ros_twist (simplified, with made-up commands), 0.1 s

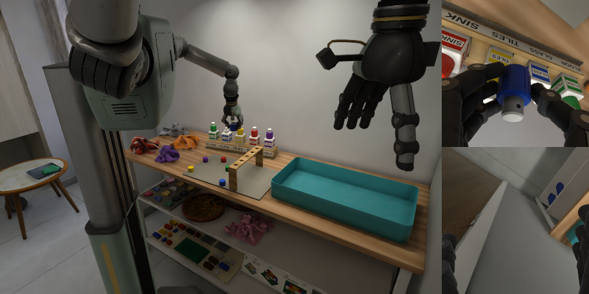R 515 -383 512, 0 0 -100, 0 100 0, 126, tips 0 -75 145, 23 74 147, 0 74 147, -23 74 147. L 334 619 184, 3 35 -94, -100 10 0, 32, tips 0 24 145, 23 -20 146, 0 -25 147, -23 -19 146. Base. Camera 289 -753 670, -2 91 -41, 100 0 -5

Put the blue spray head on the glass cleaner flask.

right_twist: {linear: {x: 0.000, y: 0.000, z: 0.000}, angular: {x: 0.00, y: 0.00, z: 0.00}}
right_gripper: {position: 0.126}
right_thumb: {thumb_x: 0.000, thumb_y: 0.000, thumb_z: 0.000}
right_index: {index_x: 0.000, index_y: 0.000, index_z: 0.000}
right_middle: {middle_x: 0.000, middle_y: 0.000, middle_z: 0.000}
right_ring: {ring_x: 0.000, ring_y: 0.000, ring_z: 0.000}
left_twist: {linear: {x: -0.091, y: 0.212, z: -0.002}, angular: {x: 0.06, y: 0.04, z: -0.35}}
left_gripper: {position: 0.016}
left_thumb: {thumb_x: 0.000, thumb_y: 0.000, thumb_z: 0.000}
left_index: {index_x: 0.000, index_y: 0.000, index_z: 0.000}
left_middle: {middle_x: 0.000, middle_y: 0.016, middle_z: -0.001}
left_ring: {ring_x: 0.000, ring_y: 0.000, ring_z: 0.000}
cmd_vel: {linear: {x: 0.000, y: 0.000}, angular: {z: 0.00}}
